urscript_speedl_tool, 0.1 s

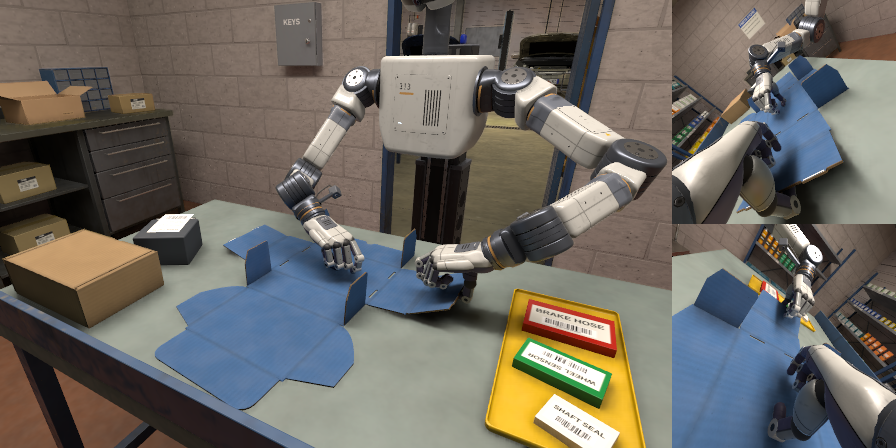R 14 443 747, 17 97 -20, 64 -26 -72, 27, tips 16 18 106, 16 77 107, 6 44 74, -10 40 67, -22 39 60. L 194 421 637, -23 97 12, 85 26 -46, 28, tips 16 -17 106, 16 -76 107, 6 -44 74, -10 -40 66, -21 -39 59. Base. Camera 450, 0 40 92, 100 1 0

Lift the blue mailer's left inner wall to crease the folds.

speedl(in_tool([0.000, 0.000, 0.000, -0.01, 0.03, 0.01]), a=5) # right
rq_move(178) # right
set_thumb([0.000, 0.000, 0.000]) # right
set_index([0.000, 0.000, 0.000]) # right
set_middle([0.000, 0.000, 0.000]) # right
set_ring([0.000, 0.000, 0.000]) # right
set_little([0.000, 0.000, 0.000]) # right
speedl(in_tool([0.009, -0.155, -0.136, 0.00, 0.00, 0.00]), a=5) # left
rq_move(181) # left
set_thumb([0.000, 0.000, 0.000]) # left
set_index([0.000, 0.000, 0.000]) # left
set_middle([0.000, 0.000, 0.000]) # left
set_ring([0.000, 0.000, 0.000]) # left
set_little([0.000, 0.000, 0.000]) # left
set_base([0.000, 0.000, 0.00])
